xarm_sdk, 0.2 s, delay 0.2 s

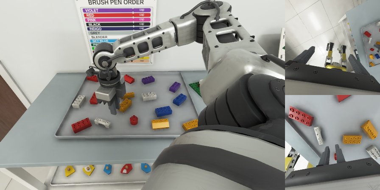R 389 -296 66, 0 -1 -100, 32 -95 1, 19. L 374 153 388, 0 0 -100, 0 -100 0, 110. Base. Head -53 41. Camera 91 -68 443, 46 -61 -65, -80 -60 0
right.set_servo_cartesian([388.6, -295.9, 65.7, 179.7, 0.2, 18.7])
right.set_gripper_position(149)
left.set_servo_cartesian([374.4, 152.8, 388.3, 180.0, -0.1, 0.1])
left.set_gripper_position(850)
base.move(0.0, 0.0, 0.0)
head.move(-53.2, 40.6)

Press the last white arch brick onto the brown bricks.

right.set_servo_cartesian([412.7, -245.8, 55.7, 180.0, -0.2, 15.9])
left.set_servo_cartesian([374.4, 152.7, 388.2, 180.0, -0.1, 0.1])
head.move(-53.1, 40.6)
